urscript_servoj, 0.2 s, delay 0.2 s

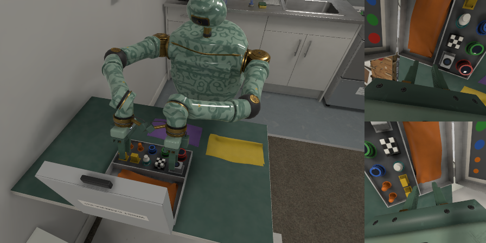R joints 116 17 -98 62 -117 93 -81, 701 -121 140, 28 3 -96, 95 14 29, 34. L joints 100 7 -67 62 102 -122 9, 678 62 142, 29 4 -96, -95 -14 -29, 34. Torso joints 201. Base. Camera 1121 257 798, -68 -25 -69, -36 93 1
servoj([2.0181, 0.2998, -1.7111, 1.0777, -2.0364, 1.6177, -1.4134]) # right
rq_move(175) # right
servoj([1.7495, 0.1260, -1.1735, 1.0872, 1.7868, -2.1244, 0.1509]) # left
rq_move(175) # left
set_torso([0.201])
set_base([0.000, 0.000, 0.0000])

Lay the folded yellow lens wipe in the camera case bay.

servoj([2.0415, 0.2921, -1.6861, 1.2857, -2.0496, 1.7386, -1.2580]) # right
servoj([1.7538, 0.3677, -1.2237, 1.4554, 2.0716, -2.2604, 0.3882]) # left
set_base([0.000, 0.000, -0.0002])
